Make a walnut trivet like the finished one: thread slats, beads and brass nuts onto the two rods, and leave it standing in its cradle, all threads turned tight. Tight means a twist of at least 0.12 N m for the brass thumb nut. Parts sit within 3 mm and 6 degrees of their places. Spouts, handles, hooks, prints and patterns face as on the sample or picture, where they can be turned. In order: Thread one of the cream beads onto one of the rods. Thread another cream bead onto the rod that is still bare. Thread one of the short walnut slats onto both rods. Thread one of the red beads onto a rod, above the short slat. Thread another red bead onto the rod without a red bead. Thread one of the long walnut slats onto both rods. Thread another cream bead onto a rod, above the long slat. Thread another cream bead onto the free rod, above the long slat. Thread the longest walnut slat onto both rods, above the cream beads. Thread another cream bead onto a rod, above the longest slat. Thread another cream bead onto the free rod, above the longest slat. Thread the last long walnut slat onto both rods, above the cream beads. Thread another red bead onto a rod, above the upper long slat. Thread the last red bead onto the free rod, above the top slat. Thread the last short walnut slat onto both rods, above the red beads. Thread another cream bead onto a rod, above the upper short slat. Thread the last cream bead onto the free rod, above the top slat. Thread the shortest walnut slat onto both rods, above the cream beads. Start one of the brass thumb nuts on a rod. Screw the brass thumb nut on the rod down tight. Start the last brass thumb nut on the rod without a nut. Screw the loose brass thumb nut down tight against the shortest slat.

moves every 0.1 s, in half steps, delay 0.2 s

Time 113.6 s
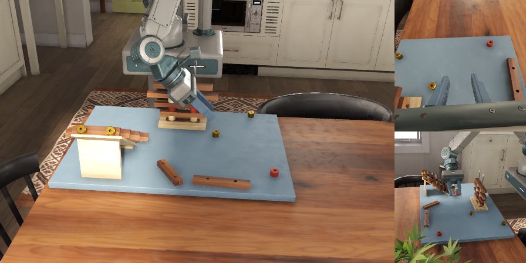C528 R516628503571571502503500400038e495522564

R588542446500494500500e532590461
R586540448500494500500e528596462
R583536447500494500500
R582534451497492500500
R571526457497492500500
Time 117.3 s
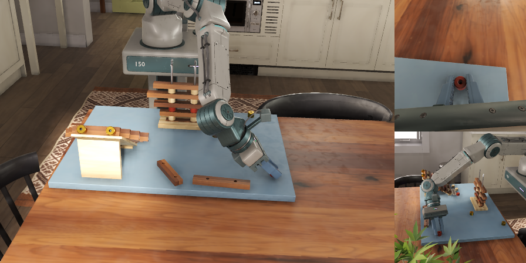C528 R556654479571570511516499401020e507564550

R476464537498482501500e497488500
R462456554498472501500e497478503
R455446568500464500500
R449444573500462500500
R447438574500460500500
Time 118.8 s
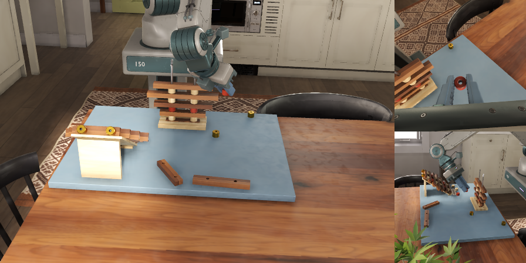C528 R523613519542571556581498441020e504526565

R429456565501462502500
R441470561501468502500
R456480554501474502500
R473490540501482502500
R485496525500488500500
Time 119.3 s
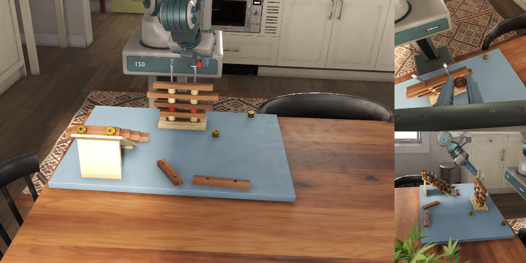C528 R505601534523571567595498470020e500513574

R493500514
hold
hold
R500502503
hold
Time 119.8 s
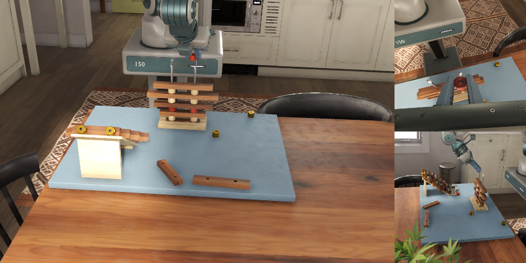C528 R501599539516571569598499479020e500510577

hold
R503502516
R506502526
R508502535
R508504535
R505508525501500502500
R502512512
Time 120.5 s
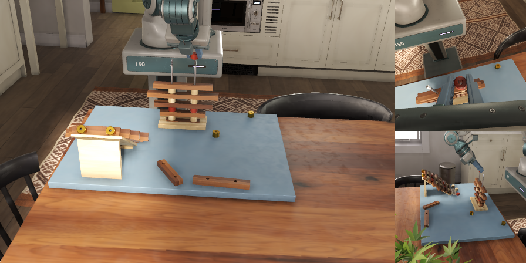C528 R502599543516571569598499478020e500508580

R500516503
R500518503
R499524506
R500532503
R500548503
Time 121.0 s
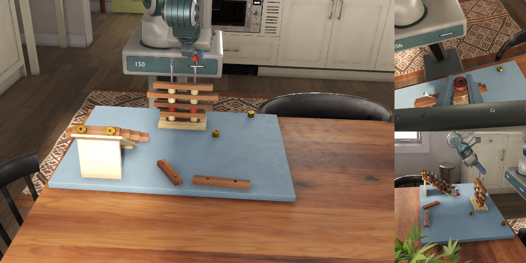C528 R502602546516570569598499478020e500508580

R501562502e517546458
R500564503e517548458
R500556503e512546461
R498540501e507536468
R498526501
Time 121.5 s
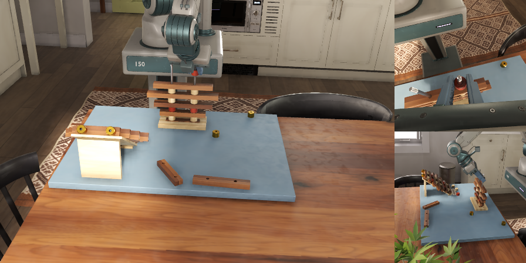C528 R502614546516570569598499479020e503514575

hold
R500506503
hold
hold
R500500503500500500518
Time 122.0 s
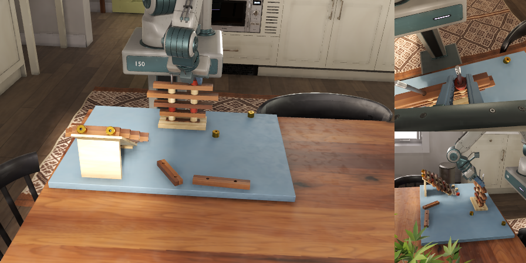C528 R502620546516570569598499478020e504517572

hold
hold
hold
R499498498
R497490490
R491484474496498501500
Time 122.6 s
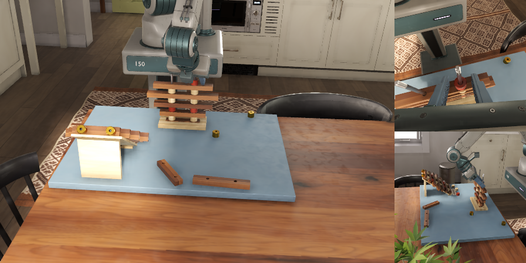C528 R502620546516570569598499478038e504517572

R482482453491496502500
R468500441484494503500
R449528441478492505500
R434554454473490504500
R425568468471490506500
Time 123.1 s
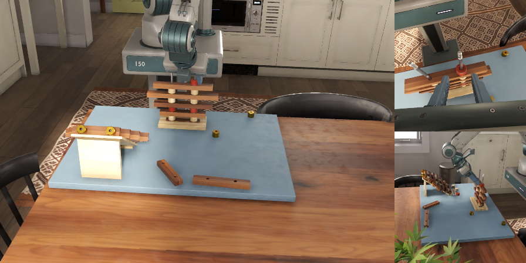C528 R499618537513574565598499481038e502518570

R417572480470490504500
R413570488470488504500e483524476
R412562487473490504500
R414554483473490504500
R423546478474492503500
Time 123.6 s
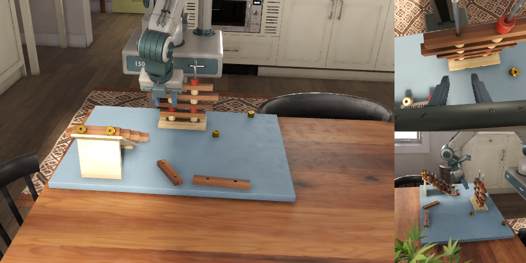C528 R480633528506588546600499490038e498521566

R437538477478492502500
R458530480483494501500
R477522485488496502500
R489514493493498501500
hold
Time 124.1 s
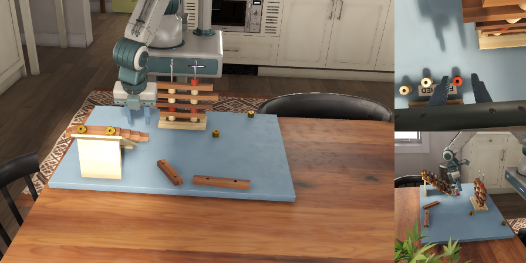C528 R462644522501596529600500497038e490523562

hold
hold
R500500503
hold
R500506503
R500516503
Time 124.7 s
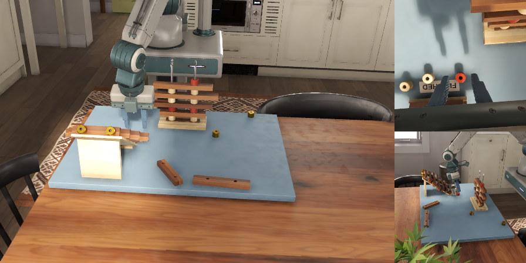C528 R461646521501597526600500498038e490523562

R500528503
R500538503
R501538502
R500528503
R501516502
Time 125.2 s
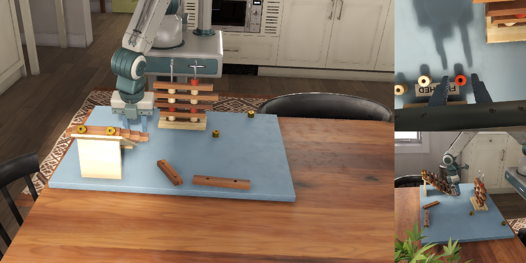C528 R461652521501597526600500498038e489526560

hold
hold
hold
R500500503500500500462
hold
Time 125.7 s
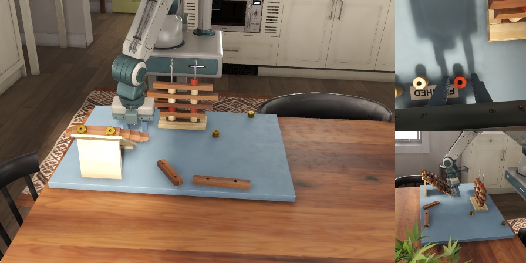C528 R461655521501597526600500498038e489529558

hold
hold
R501496504
R504484507500502500500
R514466517500508500500e516488510
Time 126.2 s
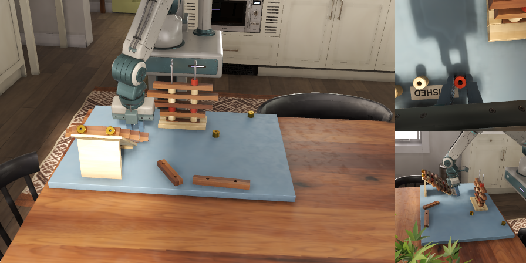C528 R461655521501597526600500498019e489529558

R528446528500518500500
R538428536500528500500
R539414538500534500500
R536406535500536500500
R537402532500536500500
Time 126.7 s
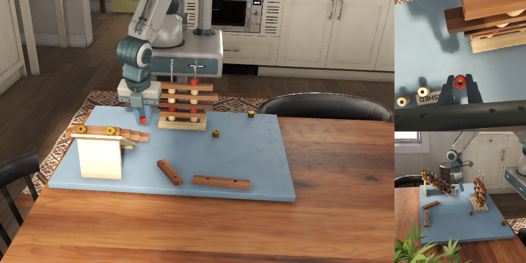C528 R466642527504597525599500484019e492520565

R534402529502536499500
R530400527502536499500e510458559
R528404528501536502500e507460559
R531408532501534502500e501462561
R529422536500532500500e494466556
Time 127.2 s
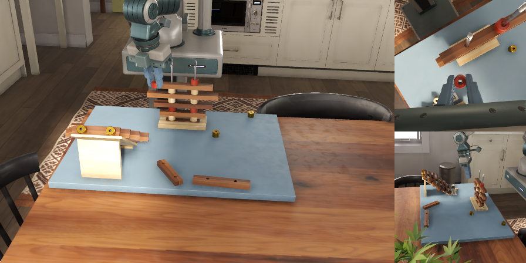C528 R475617534512597523589500453019e494503584

R526440535500526500500
R523460531502518499500
R515478521500512500500
R509490514
R504496507500502500500
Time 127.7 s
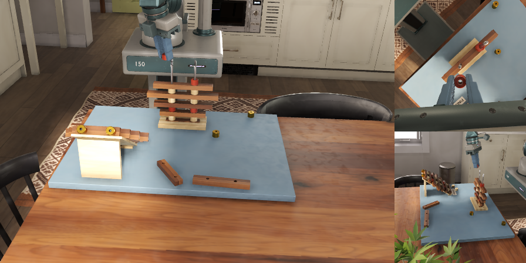C528 R481601541517597519576500435019e491492602

hold
hold
hold
R510502512
R516502520
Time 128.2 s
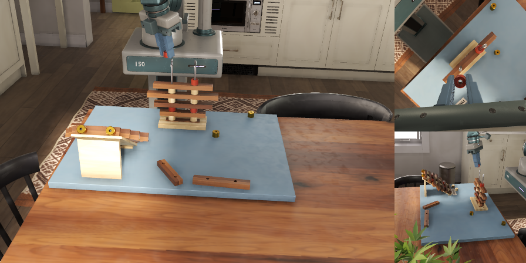C528 R482600542517597519574500433019e490491604

R516506520
R510510515
R505514506
R503516503
R500520503
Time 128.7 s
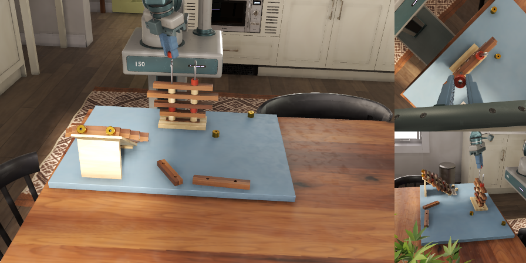C528 R485601545517597519575500433019e490490607

R500528503
R500544503
R500560503
R500566503
R500562503
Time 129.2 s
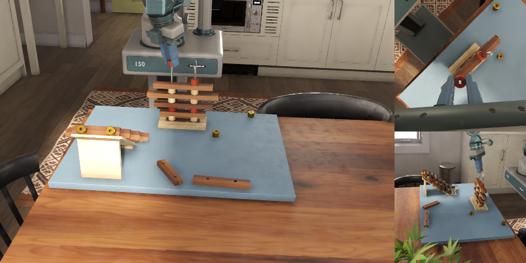C528 R485609545517597519575500433019e493492602

R500546503
R500528503
R500512503
hold
hold
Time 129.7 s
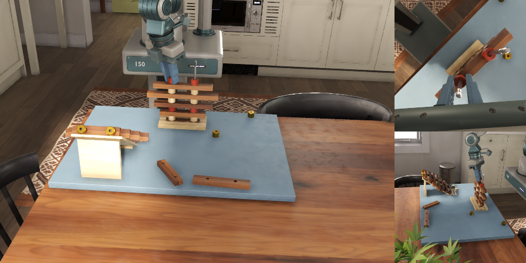C528 R485621545517597519575500433019e496498593

hold
R500500503499500498519
hold
hold
hold
R498496501
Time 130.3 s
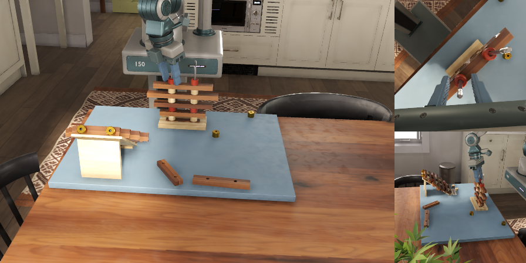C528 R485621545518597519575499433038e496498593

R495484497500502500500
R483474483500506500500e506512482
R471468462502514499500
R469476437505522496500
R479496417505530493500
R498516406506534492500
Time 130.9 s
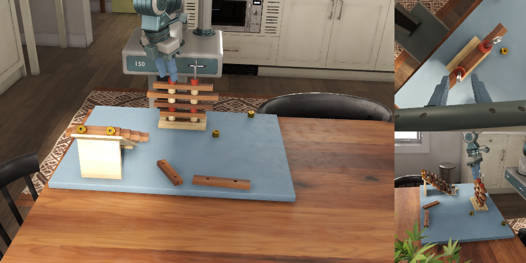C528 R482616542519596518572499430038e495498593

R518532402506536492500
R532540404505534491500
R541546407504534492500
R546546411501532492500e510584427
R551546414501532492500
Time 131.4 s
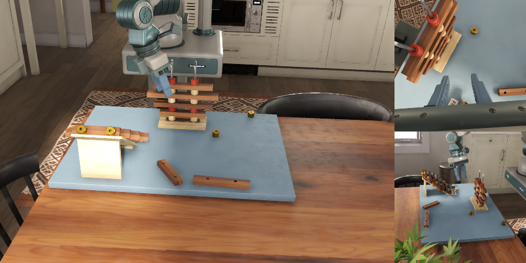C528 R483620518530594517549500413038e496510575

R554546414501530492500
R557546415501530492500
R557546415501530492500
R560544415501532492500
R558542416498530491500
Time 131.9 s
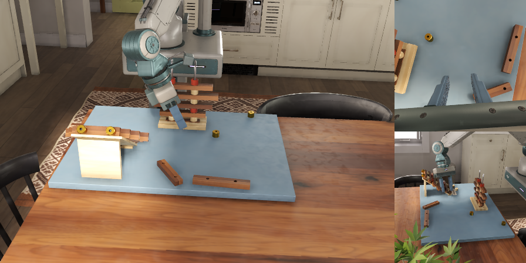C528 R496632496541591510524500403038e498527561

R554540417498530491500
R547534425498528491500
R536526437498524494500e496578467
R525518454496518495500
R517514473497510497500
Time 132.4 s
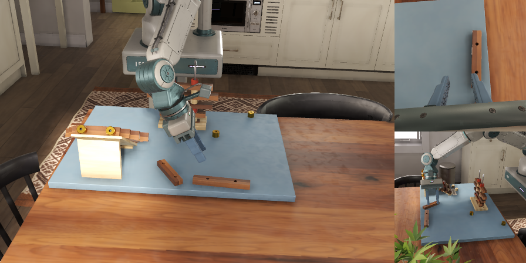C528 R509642475548587500499501400038e497544552

R507510486499506498500
hold
hold
hold
hold
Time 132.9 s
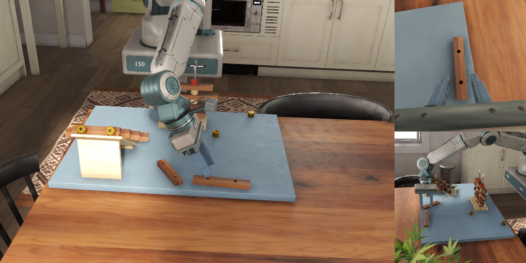C528 R513646467550586495490500401038e497551550

R500510503
R498522504497500500500
R498536504
R498538504
R500534503
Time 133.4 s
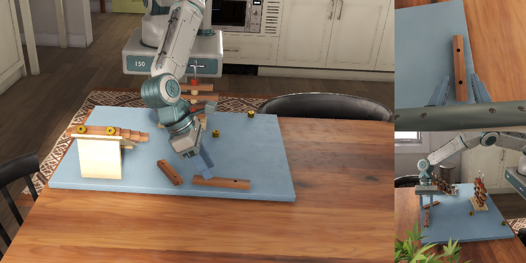C528 R513648467550586494490499401038e497552549

R500522503
hold
R498504504500502500500
hold
R500500503500500500462
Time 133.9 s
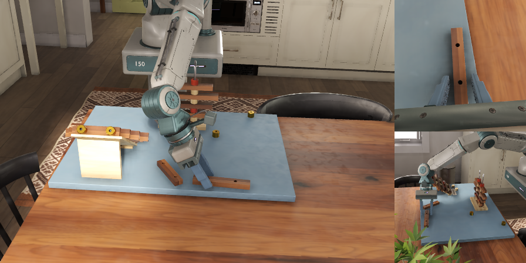C528 R513654468550586494490499401038e497556548

hold
hold
hold
R498496507
R494486515
R488470530
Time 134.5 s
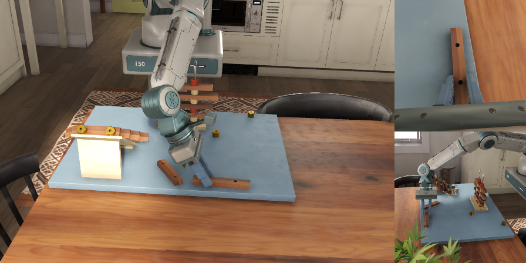C528 R513654467550586494490499401021e497556548

R479458551
R472448570e507440525
R465446583
R463444587
R461444588
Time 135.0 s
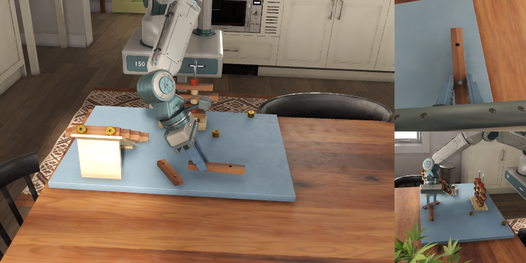C528 R509647476550586493489499401021e498543553

R461442588
R461442588501498502500
R461442588e492444540
R462442586500498500500e490448542
R462440586
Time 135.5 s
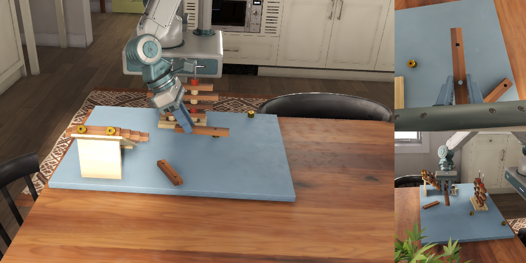C528 R499632497550586493490498401021e496521565

R460438584500496500500
R460436584
R462436583
R463436582503496500500
R464438579
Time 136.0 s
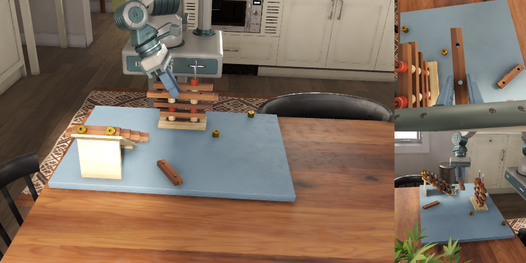C528 R489617518550586494492498400021e491504581

R467446571500496500500
R474456560500496500500e485478538
R480468545500496500500
R487480529501496502500
R493490516
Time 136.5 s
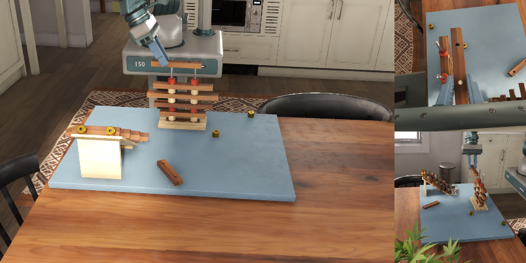C528 R481602536550586495494498400021e483492600

R496496508500498500500
hold
R500500503
hold
hold
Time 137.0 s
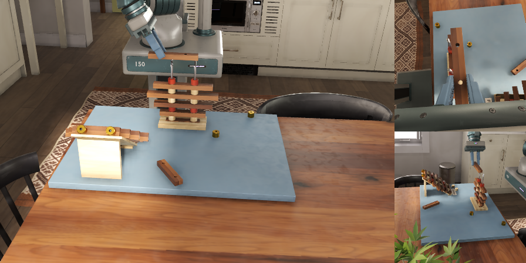C528 R479599540550587497496499400021e481490604

hold
hold
R501500502
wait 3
R512502511
R521502519
R532502526
R533502527500502500500
R525504521
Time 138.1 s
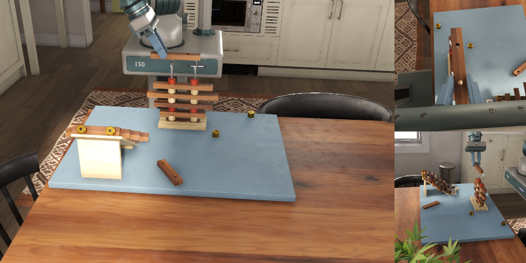C528 R481600541550587497496499400021e481489605

R513508513
R502512506
R500514503
R500512503
R500510503
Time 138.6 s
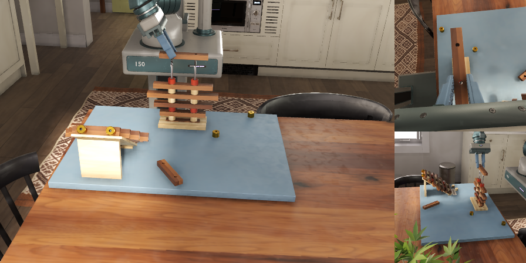C528 R486601545550587497496499400021e481488609

R500506503
hold
hold
R500510503
R500522503
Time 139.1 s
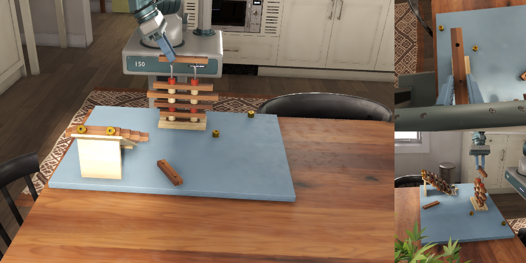C528 R486603545550587497495499400021e481489607

R501538502
R501548502
R500550503
R500542503
R498530504
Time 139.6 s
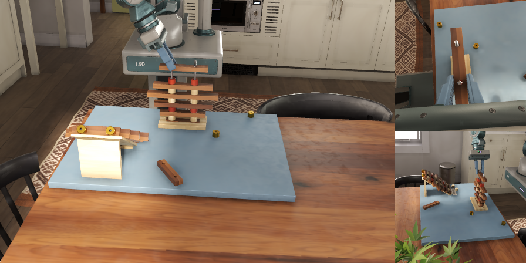C528 R486611545550587497496499400021e484491601

R500518503
R500508503
hold
R500502503
hold
hold
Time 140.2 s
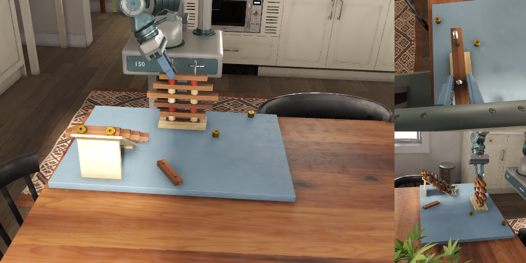C528 R486617545550586497495499400021e485494595

R500502503500500500517
hold
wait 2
R497494503
R490484503
R476464502e499498506
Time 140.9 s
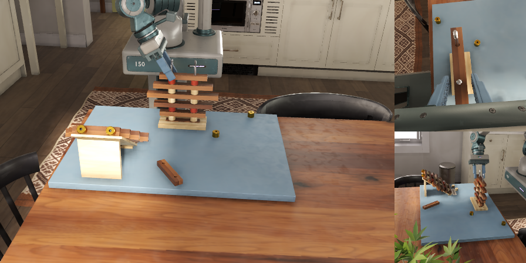C528 R486617545550586497496499400038e485494594

R458440499500504500500
R443434490500508497500
R431444482499516496500
R429474470499524493500
R433510459498530491500
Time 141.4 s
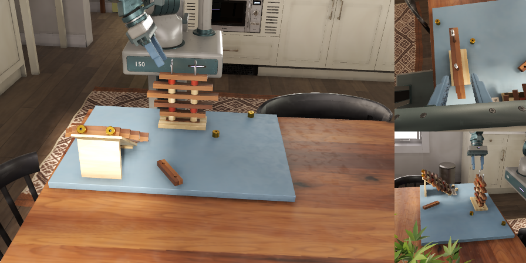C528 R476605543551586495492499400038e481491601

R438544455497534490500
R440568456497536490500
R441578460496538488500
R440582461494538489500e467576393
R436584462494538489500e460580401
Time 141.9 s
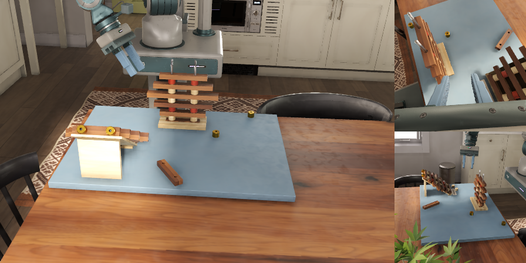C528 R460612533554581479465499406038e476497588

R432584465494538492500e452584410
R429582467492538491500e444584422
R429578470492538491500
R434572474494534492500
R445558477493528495500
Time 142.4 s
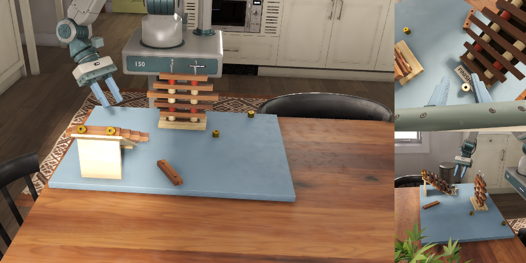C528 R443633523551574457436499423038e465515566

R459544485495520497500
R474528490496512498500
R486516496497506500500
R494506499
hold
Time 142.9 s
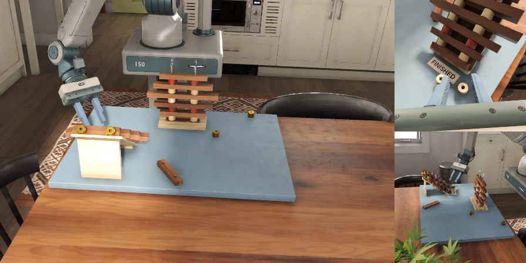C528 R432645518545570445423500436038e454528558

hold
hold
R500510503
R500522503
R501536502
R501540502e501542476
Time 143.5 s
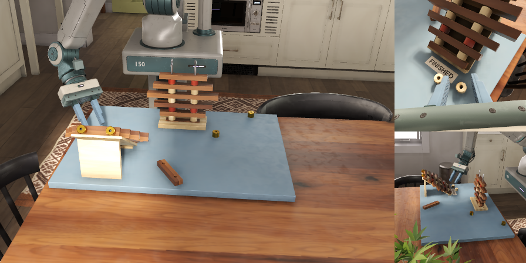C528 R432646518545570444423499437038e453529557

R501534504
R501524504
R500510503498502501500
hold
hold
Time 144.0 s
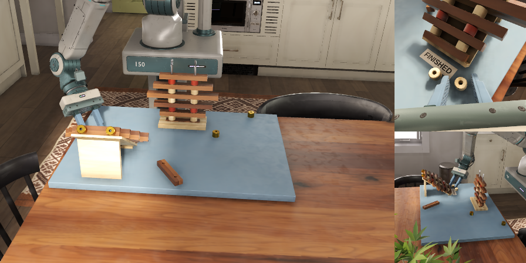C528 R432654518545570444423499437038e452536554

R500502503500500500462
hold
hold
hold
R500500503500498500500
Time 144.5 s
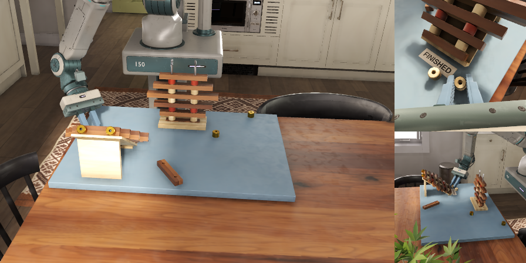C528 R432654518544570444422499437019e451536554

R504492507501496502500
R508482516500490500500
R517470530500480500500
R526464541500470500500
R533458543500464500500
R537454539500462500500
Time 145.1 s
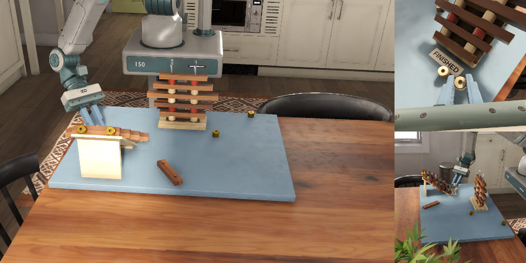C528 R434649522549571449429498430019e452533555

R538450534500460500500
R541442528500460500500e536470512
R546434519500460500500
R550426514500460500500
R553418511500460500500
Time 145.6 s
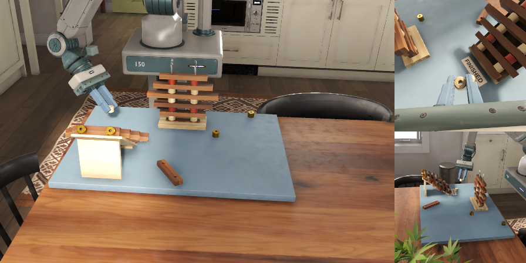C528 R443636530563571468456498410019e457524560

R554412510502460499500
R559412509502460499500e549462535
R560416510500460500500e546466534
R562424516500460500500e541470531
R560436523500460500500e533476527
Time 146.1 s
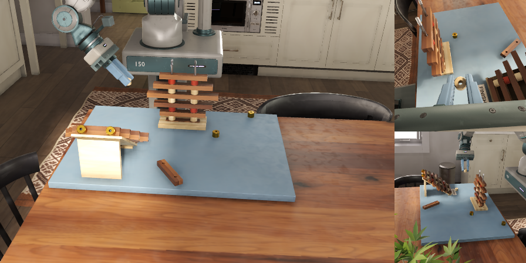C528 R457615532570571492489499401019e468510571

R556452527500460500500e528486518
R554464528499460498500e526494513
R550476529499462498500
R547484529502464499500
R537492524500468500500
